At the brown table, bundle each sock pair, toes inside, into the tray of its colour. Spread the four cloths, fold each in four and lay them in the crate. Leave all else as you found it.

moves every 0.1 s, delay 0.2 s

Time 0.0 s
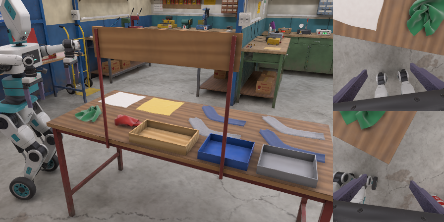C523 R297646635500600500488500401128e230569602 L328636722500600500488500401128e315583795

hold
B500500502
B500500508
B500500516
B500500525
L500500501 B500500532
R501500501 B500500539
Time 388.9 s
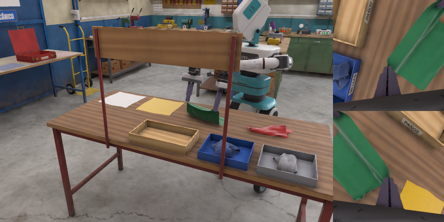C523 R532653654481597482402482507002e547573740 L571653612480597483504518598002e658580614

R485522487 L486523487
R485522487500500500500 L486523487
R486523487 L486523486500500500500
R486523488 L486522487
R487520489 L487520488
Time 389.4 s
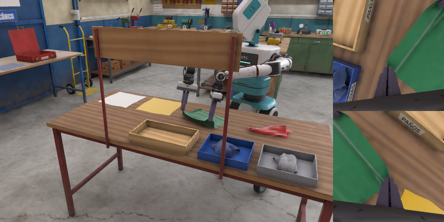C523 R524666647482597483402483507003e549584731 L563666604482597484503517598002e649589618

R489517490 L489517490
R492513492 L492513492
R494509494 L494509494
hold
hold
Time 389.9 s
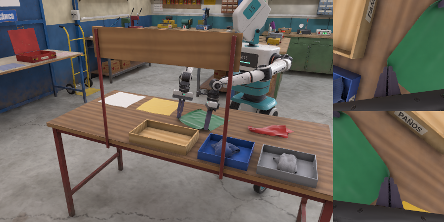C523 R518676641482597483402483507003e554595722 L556676598482597484503517599002e641598625

R499500500501500500500
hold
hold
R498500501500500500524 L500500497500500500524
R495499501500500500528 L500499495500500500528
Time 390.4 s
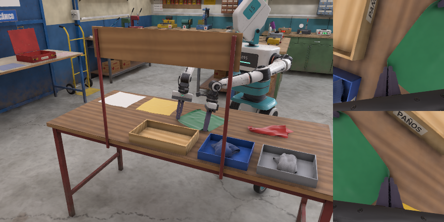C523 R517677640482597484402483507003e556597720 L555677598482597484503517598002e640599626

R493499501 L500499494
R493499501500501501531 L501499493500500499532
R493499502 L501499493
R495498500 L499499496
R498495500 L500495498
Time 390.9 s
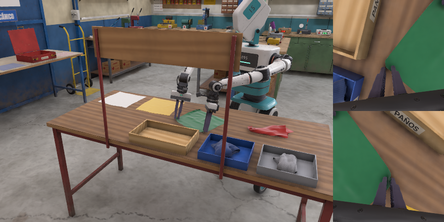C523 R515677641482597484402483507022e556597719 L556677595482597484504517599028e639600627

R501490501 L501490501
R502483503e495484505 L503483502e508485492
R504480504 L505480504
R507478506501500499500 L508479506
R509479510501500498503 L510479507501500499500
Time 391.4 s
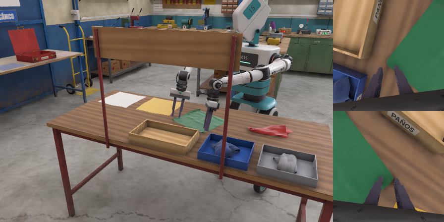C523 R514672641481597484402482507034e555594721 L556672594482597484504517598034e640597626

R511480513501500498500 L512479508502500498500
R512480515502500498500 L514480510502500498503
R514481516502500498500 L516481511502500498500
R516483518502500498500 L518482512502500498500
R518484522502500498500 L520484513502500498500
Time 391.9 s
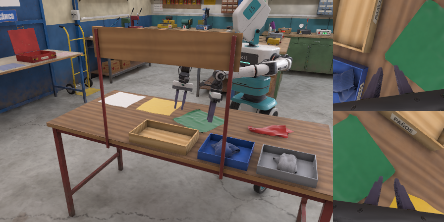C523 R519661647483598486401484507036e550584728 L562661599484598485504515599034e647588620

R519485524502500498500e492482525 L522486513502500497500e518486492
R520488526502500498500e493482525 L524487514e519485492
R521490528502500497500e494485525 L525489516502500498500
R520493527 L525493515502501498500
R518496525502500498503 L522496513502501498503
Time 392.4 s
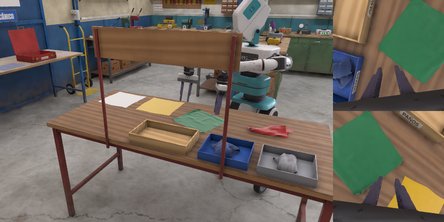C523 R529652659486598488401487507037e546574741 L573652606487598488504513599037e657581614

R515498520 L517497510
R511499514 L513499507
R505500507 L507500504501500499500
hold
R500500500
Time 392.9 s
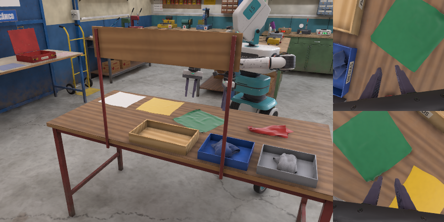C523 R539650671488599490401489506038e544570752 L585649612489599490506511599040e666578610

hold
hold
hold
B500500503
B500500511
B500500522
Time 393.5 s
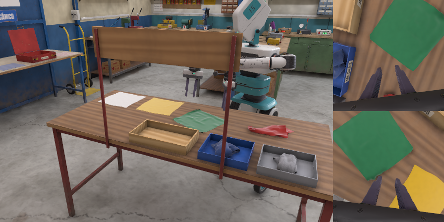C523 R539650672489599490401489506040e543570752 L585649612490599491506510599040e666578610

R501500499 L501500499500499500500 B500500533
B500500543
R500500499 B500500553
R500500499 L501500500 B500500561
B500500567
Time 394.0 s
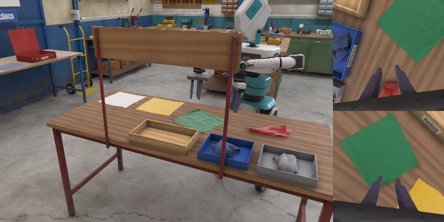C523 R547650657490599489401489494040e542570740 L600649603491599489493510599040e679578611

B500500571
B500500574
L501500500 B500500576
B500500576
R501499500 B500500573
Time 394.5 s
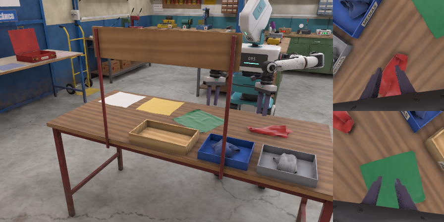C523 R572650628493599487406490468040e545570708 L638649591494599487466510594040e710578619

B500500568
R500500500 L499500500 B500500563
B500500556
B500500547
R499500500 B500500536
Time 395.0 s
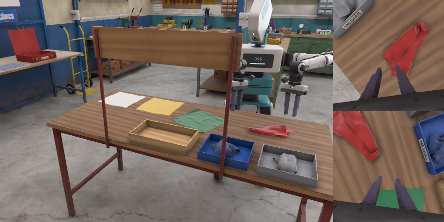C523 R604650608497599486418489444040e557570676 L677649589498599486443510582040e740578636

L499500500 B500500526
B500500515
R498500501 L498500500
hold
R499500500
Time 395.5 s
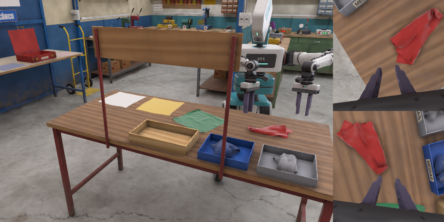C523 R617650602498599485424489436040e565570663 L692649591499599486435510575040e752578646

hold
hold
hold
R500501500500502500500 L499501501499502500500
R501502500501504500500 L497502502498505499500
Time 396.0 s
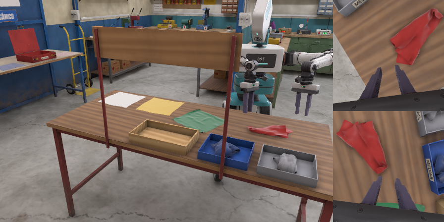C523 R617650602499599485424489436040e564570663 L691649591499599486435510575040e751578646

R502503500501507499500 L496502503497507498500
R502504501501510499500 L495503503496509498500
R502505501502512499500 L493504504495512497500
R503506501502512499500 L492504505495513497500
R503507501502513499500 L492504505495513497500
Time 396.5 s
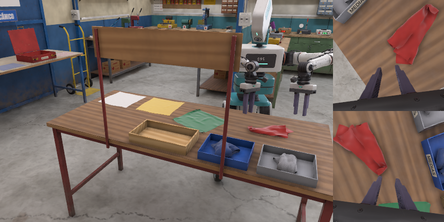C523 R617651602498599487416491446040e565571663 L689651592500598481445516582040e752578646

R503506501502514499500 L492504505494514497497
R504506501502513499500 L492504505494514497500
R504506501502513499500e506500497 L492505505495514497500
R503506500502513499500e506500497 L492505505495514497500
R503506500502513499500e505502497 L492504505495513497500
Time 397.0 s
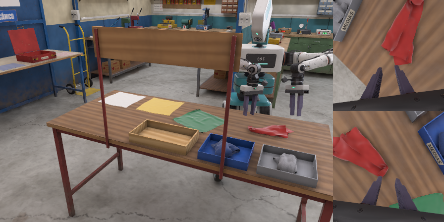C523 R619655603497600492405495469040e568573660 L684653595499595470470528591037e753578647

R503506501502513498500e504503497 L491504505494513497500
R503506501502513498500e504502497 L491504505494514497500
R503506501502513499500 L491504505495514497500
R504506501502513499500 L492504505495513497500
R504505501502512499500 L492504505495512497500e501497501
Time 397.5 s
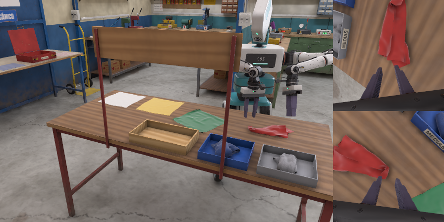C523 R621658603498600496400498494040e571573659 L680655598496592460496539592037e753578647

R503504501502510499500 L493503504495511498500
R501503500501508499500 L495502503497508498500
R501502500501506499500 L497502502498505499500
L498501501
L499500500500501500500
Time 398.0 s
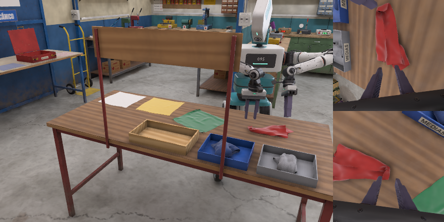C523 R623660603500600500401500513040e573575657 L676657600491589454516546587037e753578647

hold
L500500500
R500500500500500501500 L500500500500500500497
R501502500500501502500 L500501499501500500497
R501503500500501504496 L499503498501501501500
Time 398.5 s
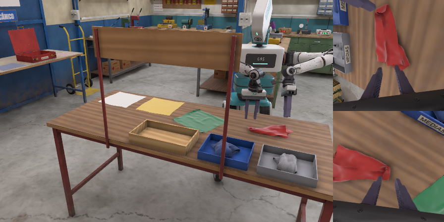C523 R623660604500600500401500515040e573575657 L676657601490588454518547587037e753578647

R502504501501502507500 L498505497502502503500
R503505501502503509493 L498506495503502503496
R504507501503503511500 L497508494504503503500
R503508501503504512497 L496509494505503504500
R503509502503504513500 L496509494505503505500
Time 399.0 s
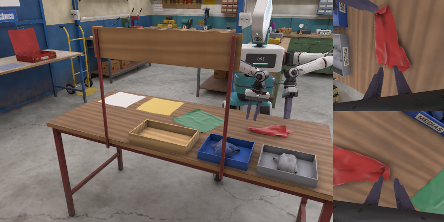C523 R624663604488599503402488518033e580575654 L675660599486590458519544588030e754580647

R503508502502504513497 L496509494504503505495
R504507502502504513500e536508495 L497508493504503504500
R504507502503504513500e539512496 L497508494504503504500
R504506501502504511500 L497507494504503504500
R503506501502503509496 L497506495503503504497
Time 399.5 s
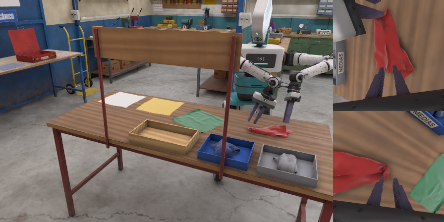C523 R626667605465593511410463524027e598579650 L673664595477592468521537590025e755585646

R502504501501502508500 L497504496502502503500
R502503501501502506500 L498504498502501502500
L499502499
hold
hold
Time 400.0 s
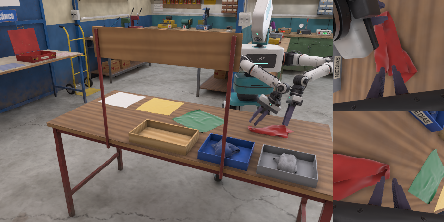C523 R627669605452586516418450527023e613587649 L671667593471592474522533592022e756589646

hold
R500501500 L500501500
R500502500500500500505 L499503500
R500503501 L498504499500501499500
R500504501 L498505498
R499506500499500499500 L498507498
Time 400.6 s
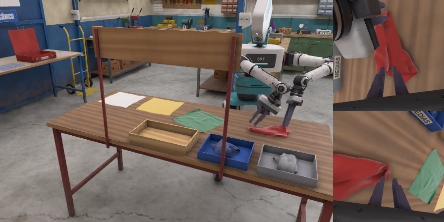C523 R627670605452586516418450527023e613588649 L671668593471592473522534592022e755590646

R498507500 L497508498
R497507501 L497508498
R496507502e494507498 L498507498
R496506501e494507499 L498507498e498501498
R497505501 L498506498e497499499
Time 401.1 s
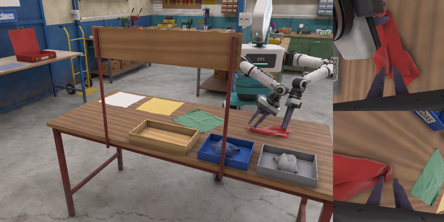C523 R626673606453587515418451528028e612588649 L670672592471592474523533591022e753592645

R497504501 L499504498
R498503501 L499503499
R499501500
hold
hold
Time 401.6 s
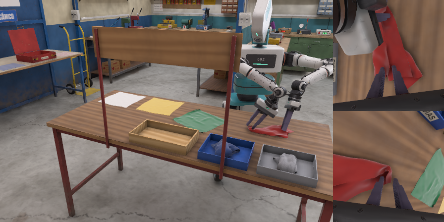C523 R625676606453587515418451528028e609590648 L669674591471592474523533591022e751592644

R500500500500500500494 L500500500500500500496
R499500500
R498500500500500500488 L500501499500500500492
R497501501 L499501499
R497501501500499500484 L499501499500500500496
R497500501
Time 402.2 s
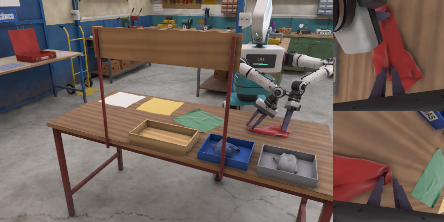C523 R624676606453587515418451528016e609590648 L669675591471592474523533591014e751592644

R497500501500500500495 L500500499500500500495
R497500501500501500495 L499500498500500500495
hold
R499500500
hold
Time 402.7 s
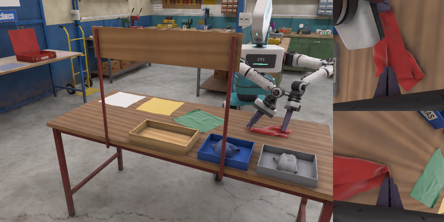C523 R622676607453587515418451528002e607590648 L668675590471592474523533591002e751593644

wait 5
R500499500501498499500 L501499500
R501496500501495498500 L502497500501499500500
R501493499501493496500 L503494499501498499500
R501491499501491495500 L503491499501498498500
R501488499502489494500 L503489501502498498500
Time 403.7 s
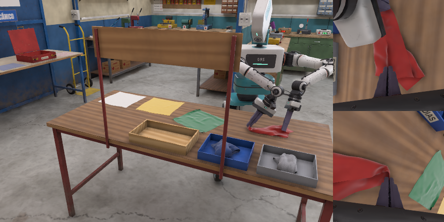C523 R623675607454588513415452523002e606589648 L669674590472592474522533592002e751592644

R501486499502488493500 L505487501502497498500
R501485499502487493500 L506486501502497497500
R501485500502487493500 L506485503502498497500
R501483500502487493500e483485504 L505484503502498497500
R501483500502487493500e484485505 L505484503502497497500
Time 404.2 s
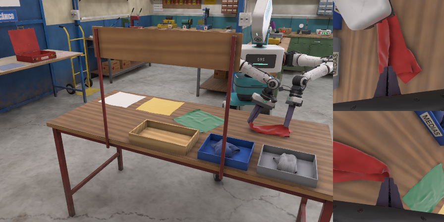C523 R623668606463593507407463501002e596582650 L672667591477594476519529594002e750589644

R502482499502487493500 L504483504501497497500
R501482500503488493500 L505483505502497497500
R501481500502488493500 L505481505502497498500
R501481500501487493500 L504481505502497498500
R502480501500486495500 L504480507501496498500
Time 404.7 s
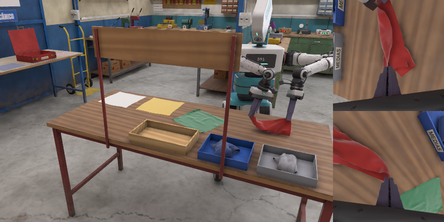C523 R624658606475597503406476477002e587575653 L674658593483596478516525596002e750583645

R501479502499486496500 L504479509501495499500e503484505
R501477503497486497500 L506477510501495500500
R502476504497486497500 L507476512502495500500
R503475506498486496500e486486511 L507476515502495500500
R502474507498486496500 L507475515501495500500
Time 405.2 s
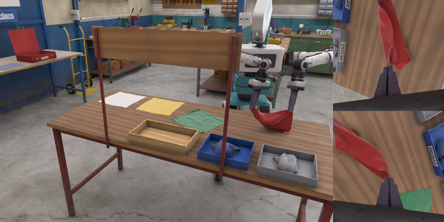C523 R625646607484599494414483453002e578569657 L677646597487597478508523597002e752576647

R502473508497486497500 L507474516501495499500
R502474508497486497500 L507473516501495499500
R502474508498486496500 L508473515501495500500
R502473509498486497500 L507473514501495500500e506485510
R502473509497487498500 L506473513500495500500e504484510
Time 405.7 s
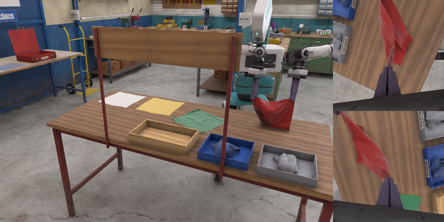C523 R626631611494599485429485431002e569563664 L681631606489597479499521598002e756569651

R501473510496488499500 L505473512499495501500e506487510
R501472510495488500500 L504472511498496502500e507488511
R500472510494489500500 L503472512497496501500
R500472511494489500500 L502472512497495501500
R499472512495489500500e491490514 L501472511497495502500
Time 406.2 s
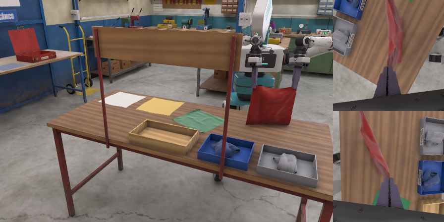C523 R627616617501597477447481417002e563559670 L684616613489596475489524597002e760561657

R500474511496490501500 L501474510497496502500
R500477510496491501500 L501478509497497501500
R499484508497493500500 L501483506498498501500
R499489505498496500500 L500488504499498501500
R500494502499498500500 L500494502
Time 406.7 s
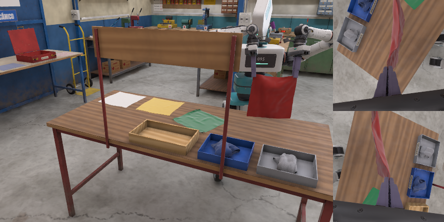C523 R627601623505595468464472411002e558554677 L685602618488594468481529594002e762555662

R501498501
hold
hold
hold
hold
